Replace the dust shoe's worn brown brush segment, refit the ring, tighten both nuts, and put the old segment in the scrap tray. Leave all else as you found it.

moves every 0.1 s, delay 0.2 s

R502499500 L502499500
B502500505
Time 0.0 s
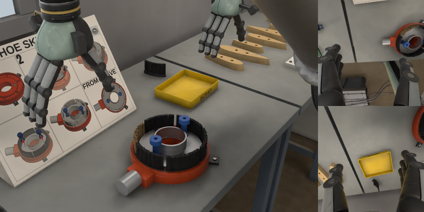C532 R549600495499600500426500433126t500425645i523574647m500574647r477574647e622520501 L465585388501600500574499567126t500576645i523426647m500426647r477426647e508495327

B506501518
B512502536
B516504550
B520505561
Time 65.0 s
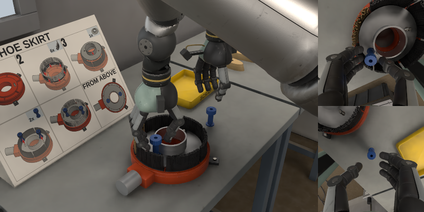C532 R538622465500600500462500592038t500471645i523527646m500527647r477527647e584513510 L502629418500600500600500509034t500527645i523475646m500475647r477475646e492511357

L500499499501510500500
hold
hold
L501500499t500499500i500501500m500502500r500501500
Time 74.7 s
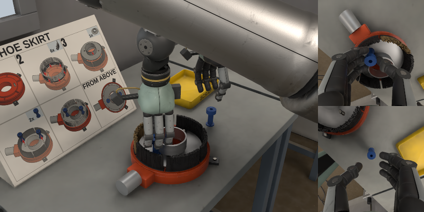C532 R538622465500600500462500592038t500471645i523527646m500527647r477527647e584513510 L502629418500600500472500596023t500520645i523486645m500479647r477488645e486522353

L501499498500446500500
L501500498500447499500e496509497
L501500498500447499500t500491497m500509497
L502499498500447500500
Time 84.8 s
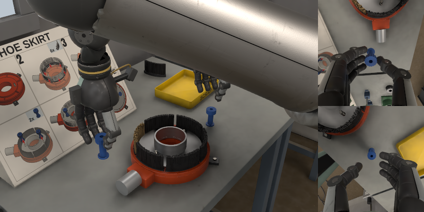C532 R538622464500600500462500592038t500471645i523527646m500527647r477527647e584513510 L470616399501600500561500421023t500521645i523483646m500480647r477483646e486520328

L488537492
L496539497m500510497
L501532499
L501522500t500494498m500509497
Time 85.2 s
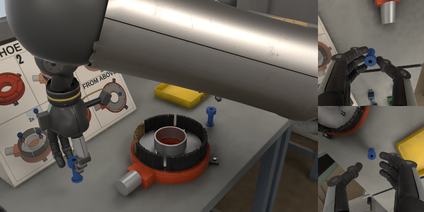C532 R538622464500600500462500592038t500471645i523527646m500527647r477527647e584513510 L461627393500600501559500419022t500519645i523485645m500479648r477486645e484527327

L501513501500500500500
L502509500t500495499i500499500m500508497r500499500
Lt500496499
Lm500508498
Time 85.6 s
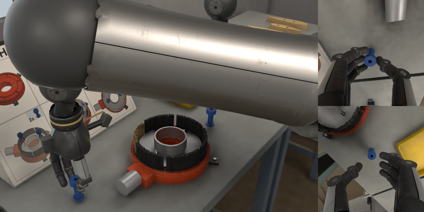C532 R538622464500600500462500592038t500471645i523527646m500527647r477527647e584513510 L460638393500600500559500419022t500519645i523486645m500479648r477486645e482533329

Lt500494498m500510497
Lt500493498i500501500r500501500
Lt500494498m500508498
L501500500500501500500t500498500i500501500m500503500r500501500
L501500500500502500500t500501500i500499500m500499500r500499500
L501500500500503500500i500498500r500498500
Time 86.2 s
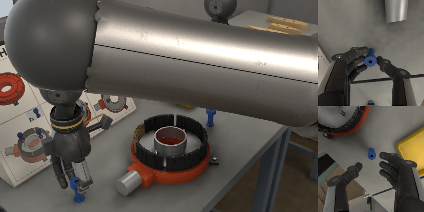C532 R538622465500600500462500592038t500471645i523527646m500527647r477527647e584513510 L461639393500600500559500419022t500520645i523486645m500479647r477486645e482534329

L501500500500503501500t500501500m500499500
L501500500500503501500t500501500i500498500m500499500r500498500
L501498500500503500500t500503500i500496500m500497500r500496500
L501491499t500508500i500492501m500494500r500492501
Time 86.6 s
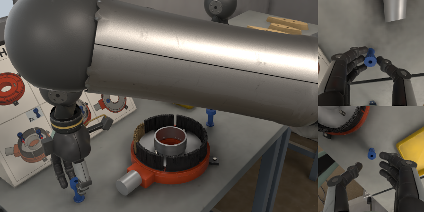C532 R538622465500600500462500592038t500471645i523527646m500527647r477527647e584513510 L461639393500600500556500417025t500521645i523484645m500478647r477484645e482534329

L501483499t500510500i500488501m500492499r500488501e503489501
L501474500t500511500i500486501m500490499r500486501
L502467501500501500500t500512500i500486501m500489500r500486501
L506466503500506500500t500512500i500487500m500489500r500487500
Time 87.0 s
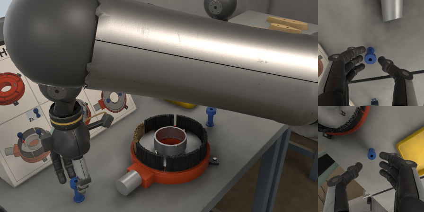C532 R538622465500600500462500592038t500471645i523527646m500527647r477527647e584513510 L460636393500600500554500416036t500527645i523477646m500473647r477477646e482531328

L510469506500515500500t500513500i500487500m500488500r500487500
L519481512500528500500t500513500i500488500m500488500r500488500e505483510
L526491518499540500500t500513500i500488500m500488500r500488500
L530497521499547500500t500511500i500489500m500490500r500489500
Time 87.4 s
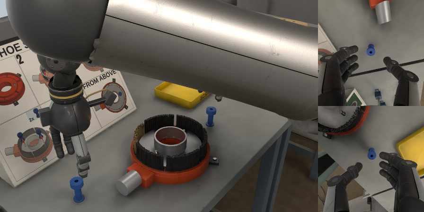C532 R538622464500600500462500592038t500471645i523527646m500527647r477527647e584513510 L462622394500600501544501410062t500540645i523462647m500460647r477462647e485524327

L532499523500551500500
L532500522500552500500e504489523
L533500522500552500500e505488525
L533499522500551500500e505489526
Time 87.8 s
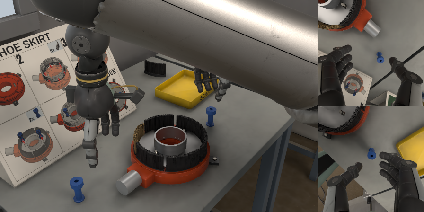C532 R538622465500600500462500592038t500471645i523527646m500527647r477527647e584513510 L474620403500600500479500402087t500552645i523448647m500448647r477449647e486519334

L533499523500552500500e506490527
L532500523501552500500e508490527
L532500522501551500500
L532499522500551501500
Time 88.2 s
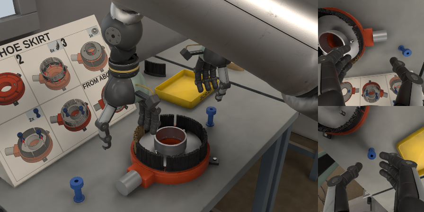C532 R538622465500600500462500592038t500471645i523527646m500527647r477527647e584513510 L488620413500600499416500446089t500554645i523447647m500447647r477447647e489514346

L531500521500550501500
L530500520500547500500e512491527
L525500517500540500500e512492524
L518499512500529500500e509495517
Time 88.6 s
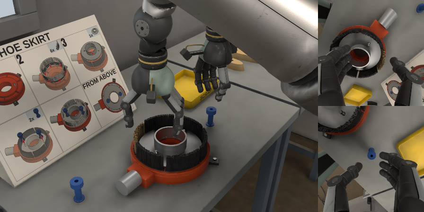C532 R538622465500600500462500592038t500471645i523527646m500527647r477527647e584513510 L502621423500600499402500520089t500554645i523447647m500447647r477447647e493510358

L512499507501519500500e506498510
L506499503501510500500
hold
hold
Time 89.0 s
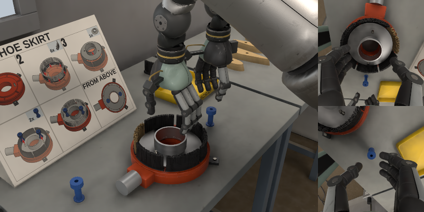C532 R538622465500600500462500592038t500471645i523527646m500527647r477527647e584513510 L510621429500600500422500562089t500554645i523447647m500447647r477447647e498507366

L501500498
L501501498
L501506498
L500513498
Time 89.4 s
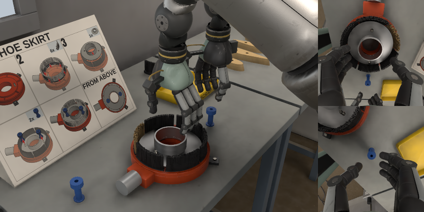C532 R538622465500600500462500592038t500471645i523527646m500527647r477527647e584513510 L511621429500600500423500564089t500554645i523447647m500447647r477447647e498506366

L500521498
L500525499
L500523499
L500519499500500500500
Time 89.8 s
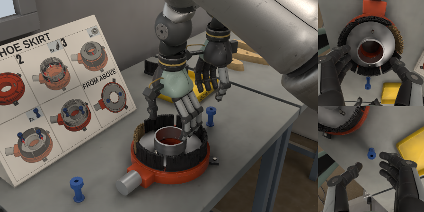C532 R538622465500600500462500592038t500471645i523527646m500527647r477527647e584513510 L511628428500600500423500564089t500554645i523447647m500447647r477447647e496512369

L501514499
L501511498
hold
L501501499
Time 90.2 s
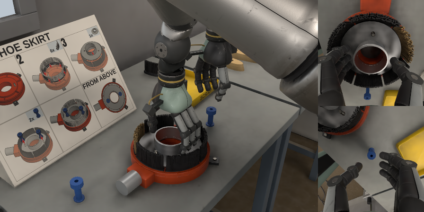C532 R538622465500600500462500592038t500471645i523527646m500527647r477527647e584513510 L511635428500600500423500564089t500554645i523447647m500447647r477447647e494516371

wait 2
Lt500498500i500501500m500501500r500501500
Lt500495500i500505500m500504500r500504500
Lt500494500i500508500m500508500r500508500
Lt500492500i500510500m500510500r500510500
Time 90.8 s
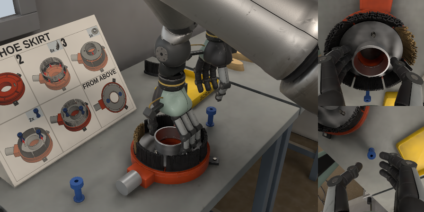C532 R538622465500600500462500592038t500471645i523527646m500527647r477527647e584513510 L511637428500600500423500564088t500553645i523447647m500447647r477447647e494517371

Lt500493500i500505500m500504500r500504500
Lt500502500i500504500m500499500r500504500
Lt500490500i500506500m500507500r500506500
Lt500474496i500514499m500516499r500514499
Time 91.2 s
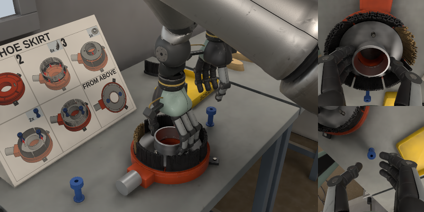C532 R538622465500600500462500592038t500471645i523527646m500527647r477527647e584513510 L511637428500600500423500564077t500548645i523456647m500453647r477456647e494517371

Lt500461490i500519497m500523497r500519497
L501493499t500464491m500523497e502494499
L501487499i500518497m500526497r500520497e504490497
L501482499t500472495i500515498m500521498r500516498
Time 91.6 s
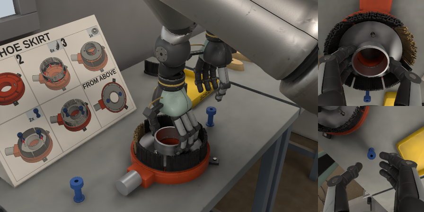C532 R538622465500600500462500592038t500471645i523527646m500527647r477527647e584513510 L510637428500600500423500564073t500545645i523461646m500454647r477460647e494517371

L501480498t500479497i500511499m500517499r500512499
L501475499t500485498i500508499m500514499r500509499
L501471499t500488499i500506499m500513499r500508499
L501473499t500489499i500505499m500512499r500507499
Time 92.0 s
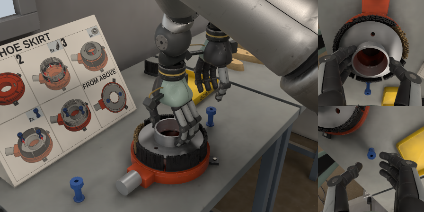C532 R538622465500600500462500592038t500471645i523527646m500527647r477527647e584513510 L511629428500600500423500564074t500545645i523461647m500454647r477460647e496512369

L501479499m500513499
L500488499i500504500m500512500r500506500
L500495499
hold
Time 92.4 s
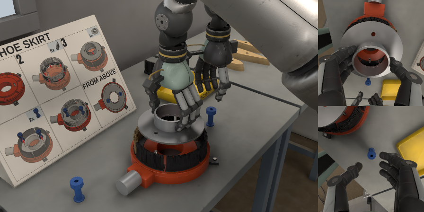C532 R538622465500600500462500592038t500471645i523527646m500527647r477527647e584513510 L511619428500600500423500564074t500547645i523462646m500455647r477460647e498506364

hold
R499491498500502500500t500502500i500499500m500498500r500498500 L499492497t500486499m500512499r500506499
R495484495500507500500t500506500i500495500m500495500r500495500 L496487492
R486483489500518499500 L489489483e499492481
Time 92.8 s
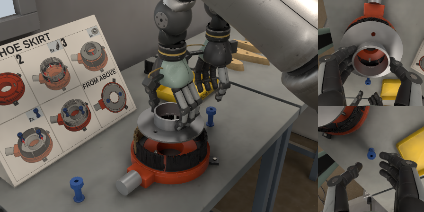C532 R538622465500600500462500592038t500471645i523527646m500527647r477527647e584513510 L510619428500600500423500564074t500547645i523462647m500455647r477460647e498506365

R476488482501530498500t500506500i500495500m500495500r500495500 L480494473e496495474
R466494476501541498500t500501500i500499500m500499500r500499500 L472497465e493498466
R459498473501548498500t500504499i500498500m500498500r500498500 L468499460e488507459
R457499471501552498500t500502500i500499500 L467499458e485514455
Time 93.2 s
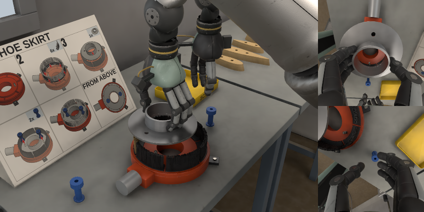C532 R531616460502600500494500600027t500477645i523522646m500522647r477522647e580510505 L504615420500600500423500564074t500547645i523462647m500455647r477460647e498503357

R459499471502552499500t500503499 L469499459e485520455
R460499472503552499500t500507498i500497499m500496499r500497499 L469499460e487523454
R460500473503552498500t500501500i500501500m500499500r500501500 L469499460e492521458
R460500473503551498500t500499500i500499500r500499500 L470499461e499513465
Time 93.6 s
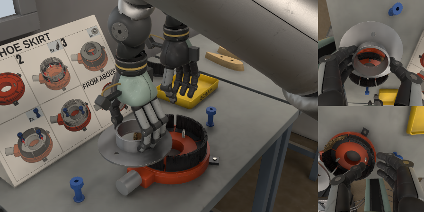C532 R512616448505600499566498575023t500479645i523521646m500520647r477520646e563514494 L489616403500600500423500564074t500547645i523462647m500455647r477460647e492508337

R462500474503549499500t500497501e472510459 L474499465e502507472
R467502478503543499500e477509461 L480498474e503504480
R475504483502533499500e482509467 L488497484
R486510491501521500500e488508478 L495498493
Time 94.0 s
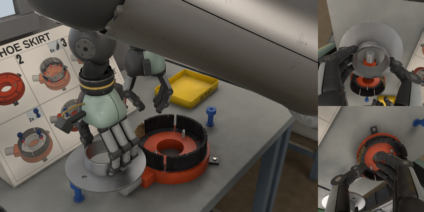C532 R494616436507600499599493510021t500480644i523520646m500519646r477519646e550520478 L476616387501600500423500564074t500547645i523462647m500455647r477460647e491515320

R494512497501510501500e493507489
R499509500e496506495
R501503500
hold
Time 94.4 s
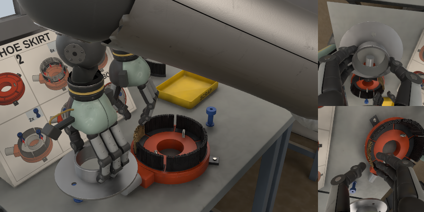C532 R488621432508600499598492483022t500479645i523520646m500519646r477519646e544523469 L473616384500600500423500564074t500547645i523462647m500455647r477460647e491515316

R502499500500500500500
L502498500
hold
hold
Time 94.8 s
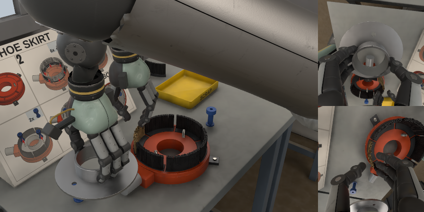C532 R488621432508600499598492483022t500479645i523520646m500519646r477519646e544524468 L473616384500600500423500564074t500547645i523462647m500455647r477460647e491515316

R502499502 L502497501
R503499502 L502497502
hold
hold
hold
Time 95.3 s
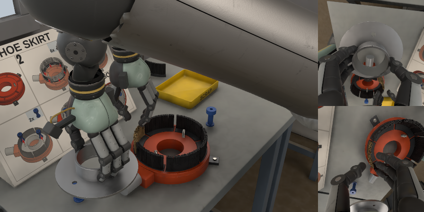C532 R488621433508600499598492483022t500479645i523520646m500519646r477519646e544524469 L474615384500600500423500564074t500547645i523462647m500455647r477460647e491515316

R502506501
R502513502
R502516502
R502516502
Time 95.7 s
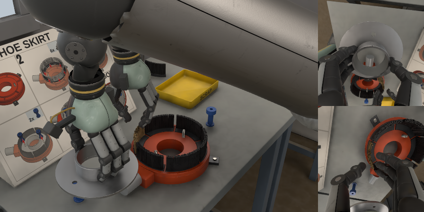C532 R488623433508600499598492483022t500479645i523520646m500519646r477519646e544524469 L474615384500600500423500564074t500547645i523462647m500455647r477460647e491515317

R502515501500500501500
R502513500 L502498500
R502511500
R502510500
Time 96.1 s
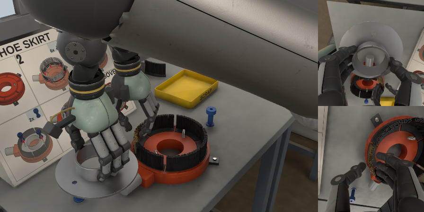C532 R488630433508600499598492483022t500479645i523520646m500519646r477519646e543529470 L474616384500600500423500564074t500547645i523462647m500455647r477460647e491515317

hold
hold
hold
Rt500501500i500499500m500499500r500499500
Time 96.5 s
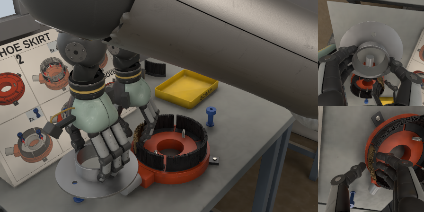C532 R488634433508600499598492483022t500479645i523520646m500519646r477519646e542531470 L474615384500600500423500564074t500547645i523462647m500455647r477460647e491515316

Rt500505500i500496500m500495500r500496500
hold
Rt500505500i500496500m500495500r500496500
Rt500505500i500496500m500495500r500496500
Rt500505500i500496500m500495500r500496500
Rt500505500i500496500m500495500r500496500
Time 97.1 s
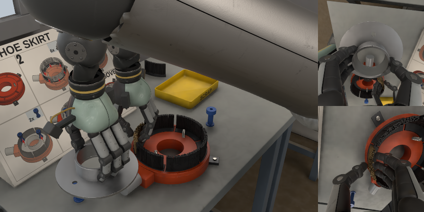C532 R488634433507600499598492483013t500484645i523516646m500515646r477516646e542531470 L474615384500600500423500564074t500547645i523462647m500455647r477460647e491515316

Rt500505500i500496500m500495500r500496500
Rt500499500i500501500m500495500r500501500
R502494500t500501500i500499500m500499500r500499500
R502489500t500507497i500497499m500498499r500496499
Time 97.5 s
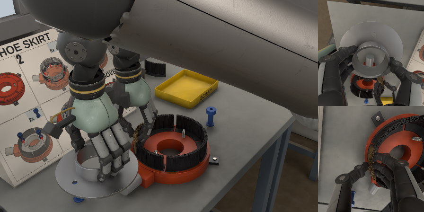C532 R488633433507600499598492483005t500487645i523513647m500510647r477512647e542531470 L474615384500600500423500564074t500547645i523462647m500455647r477460647e491515316

R501482501t500514494i500494498m500495497r500493498
R501479501t500516492i500492497m500493496r500492497
R502479500t500515493
R502482500i500491497m500492497r500492497
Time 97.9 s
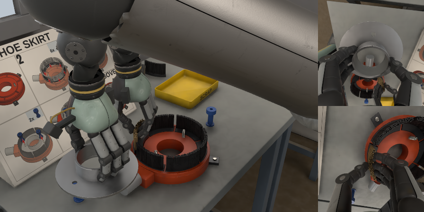C532 R488629433507600499598493483003t500488645i523513647m500509647r477512647e543529470 L474616384500600500423500564074t500547645i523462647m500455647r477460647e491515317

R502489501
hold
R501499500
hold
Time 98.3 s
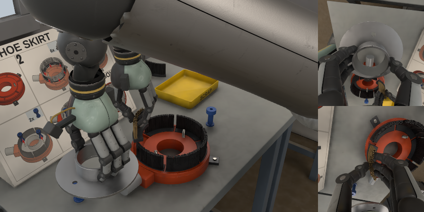C532 R488622433507600499598493483002t500489645i523512646m500509646r477512647e544525470 L474615384500600500423500564074t500547645i523462647m500455647r477460647e491515316

R502498500
R502490501
R503482504500498500500
R507482513500491500500
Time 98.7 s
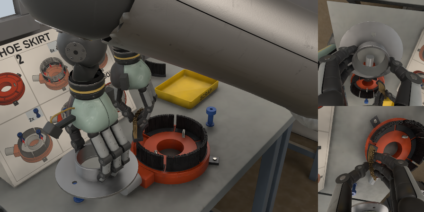C532 R488622433508600499598492483002t500489645i523512646m500509647r477512647e544524470 L474616384500600500423500564074t500547645i523462647m500455647r477460647e491515317

R511487524500483500500
R515493537500474500500
R519497546501468499500e517483519
R521499550501466498500e519482518
